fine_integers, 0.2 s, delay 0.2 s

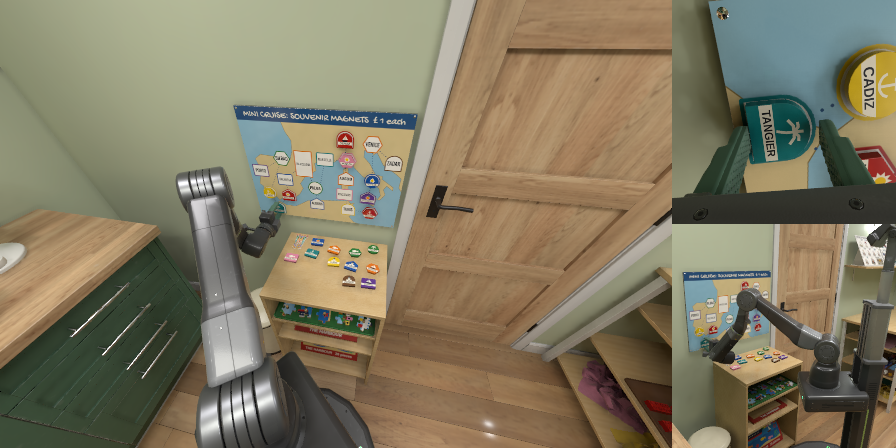R 697 -381 140, 63 -77 5, -3 4 100, 54. Base. Head -40 40. Camera -102 -56 742, 59 -49 -64, -64 -77 0
69707,-38126,13988,14559,5156,5468,5366,0,0,0,-6987,6942

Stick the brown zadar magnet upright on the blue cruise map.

70062,-38559,14091,15142,5390,5325,5362,-13,-7,0,-6978,6941
